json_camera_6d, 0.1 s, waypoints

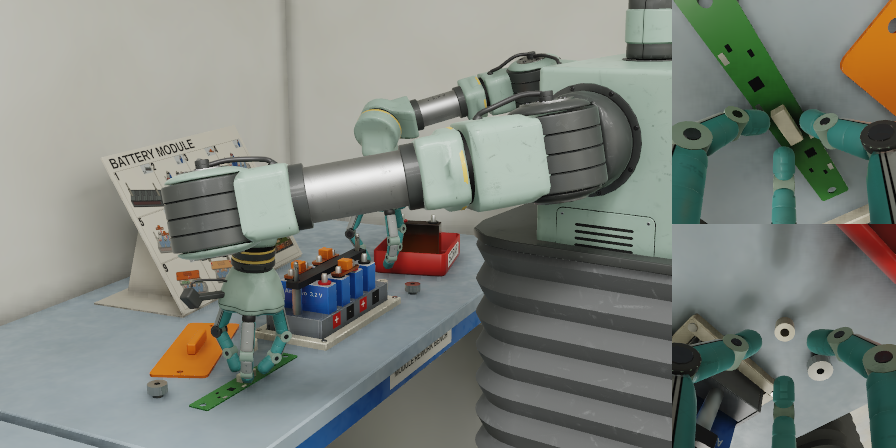R 82 59 1771, 2 97 23, 98 2 -18, 40, tips 0 -28 146, 24 15 147, -25 14 147. L -121 200 1376, -6 96 28, -86 -19 47, 27, tips 0 22 146, 18 -10 145, -18 -11 145. Base. Camera 1392, -2 -97 -23
{"right": {"position": [0.082, 0.059, 1.771], "rotation": [0.175, -0.226, 0.958, 0.984, 0.017, -0.175], "gripper": 0.040, "thumb": [0.000, -0.028, 0.146], "index": [0.024, 0.015, 0.147], "middle": [-0.025, 0.014, 0.147]}, "left": {"position": [-0.121, 0.200, 1.376], "rotation": [-0.505, 0.214, -0.836, -0.861, -0.189, 0.472], "gripper": 0.027, "thumb": [0.000, 0.022, 0.146], "index": [0.018, -0.010, 0.145], "middle": [-0.018, -0.011, 0.145]}, "base": [0.000, 0.000, 0.000]}

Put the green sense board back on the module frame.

{"right": {"position": [0.083, 0.058, 1.770], "rotation": [0.175, -0.226, 0.958, 0.984, 0.017, -0.175], "gripper": 0.041, "thumb": [0.000, -0.027, 0.147], "index": [0.024, 0.015, 0.147], "middle": [-0.025, 0.015, 0.147]}, "left": {"position": [-0.121, 0.205, 1.376], "rotation": [-0.497, 0.215, -0.841, -0.866, -0.189, 0.463], "gripper": 0.022, "thumb": [0.000, 0.022, 0.146], "index": [0.016, -0.010, 0.145], "middle": [-0.016, -0.009, 0.145]}, "base": [-0.001, 0.000, 0.000]}
